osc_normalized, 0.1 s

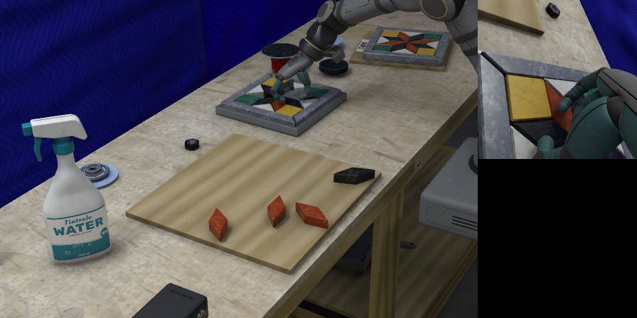R 547 55 37, -3 1 -100, 75 66 -1, 20, tips 14 16 91, 14 60 92, 5 38 53. Base. Camera -273 1466 802, 50 -72 -49, -83 -55 -4

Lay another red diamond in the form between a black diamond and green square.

[-0.039, 0.106, 0.042, -0.001, 0.000, 0.010, 0.34, 0.000, 0.000, 0.000, 0.000, 0.000, 0.000, 0.000, 0.000, 0.000, 0.000, 0.000, 0.000]
